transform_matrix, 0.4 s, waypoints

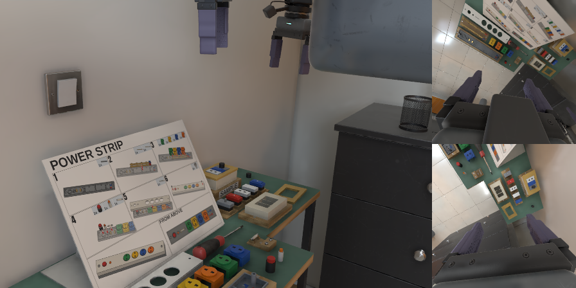R 353 -400 413, 6 3 -100, 96 -27 5, 94. L 321 -8 489, -2 -5 -100, 39 -92 3, 94. Base. Camera -134 643 549, 54 -79 -30, -82 -57 4
right matrix: 0.265 0.962 0.059 0.353 0.963 -0.268 0.033 -0.400 0.048 0.048 -0.998 0.413; gripper: 0.094
left matrix: 0.919 0.394 -0.020 0.321 0.392 -0.919 -0.046 -0.008 -0.036 0.035 -0.999 0.489; gripper: 0.094
base: 0.000 0.000 0.000

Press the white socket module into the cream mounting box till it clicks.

right matrix: 0.266 0.962 0.060 0.354 0.963 -0.268 0.035 -0.398 0.050 0.049 -0.998 0.413
left matrix: 0.919 0.394 -0.019 0.323 0.392 -0.919 -0.045 -0.007 -0.035 0.034 -0.999 0.490
base: 0.055 0.050 0.000
